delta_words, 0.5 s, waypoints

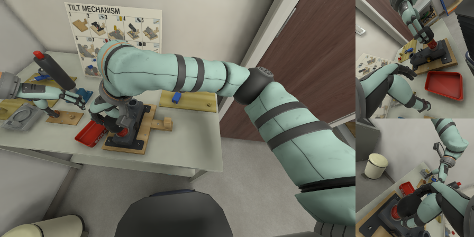R -180 309 179, 0 100 0, -100 0 9, 56, tips 12 5 104, 20 73 105, 5 74 105. L -349 329 230, 0 100 0, -88 0 -48, 65, tips 13 -1 105, 20 -78 106, 5 -78 105. Base. Head -6 42. Camera 439, 3 85 53, 100 -3 0

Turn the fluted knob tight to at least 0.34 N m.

R up 1 ccw 35 close 1t500500500i500500500m500500500 L left 1 open 1t500500500m500500500 B500500500 E500500
